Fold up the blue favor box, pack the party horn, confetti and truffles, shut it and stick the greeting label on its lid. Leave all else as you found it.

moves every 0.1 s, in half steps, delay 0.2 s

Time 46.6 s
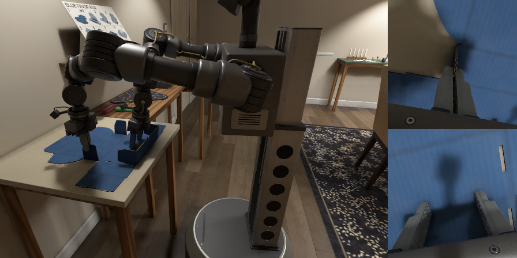C525 R436620463475597505522500598059e456521512 L400609433500600501523499597002e443520393

L533488488502500516500
L536488491504502517500
L537492494505502515500
L540498493505502515500
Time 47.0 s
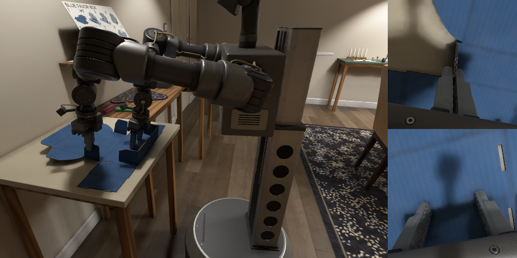C525 R436620463476597505521500598059e456521512 L404607431486599503522500598002e445518383

L542504494505502513500
L542510494505504515500
L540516493503504514500
L540522493503502512500
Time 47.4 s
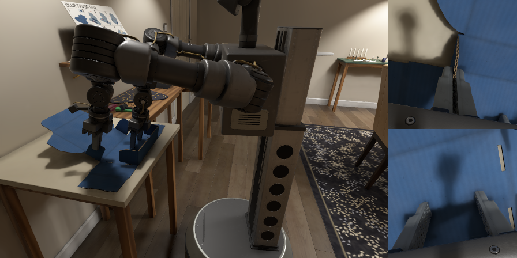C525 R437620463476597505521500598059e456521512 L410606429473596506521500598003e448516373

L537530494503502512500
L535536493502504510500
L531540493501504509500
L526546494501504507500
